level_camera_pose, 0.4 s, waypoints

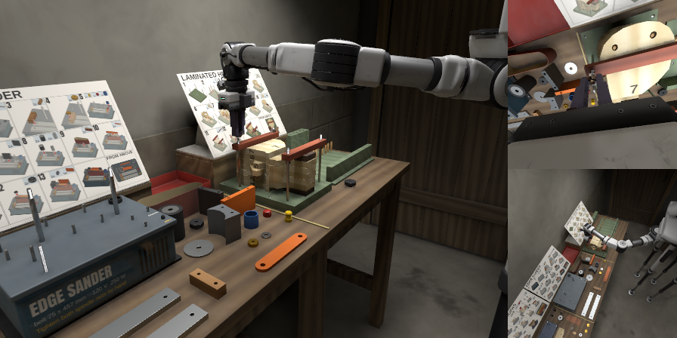R -53 237 1027, 0 100 0, 66 0 75, 16. Base. Camera 1248, -1 33 94, 100 2 0
R487559507500600500566500575016 B500500500

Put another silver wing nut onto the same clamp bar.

R486564508500600500566500575000
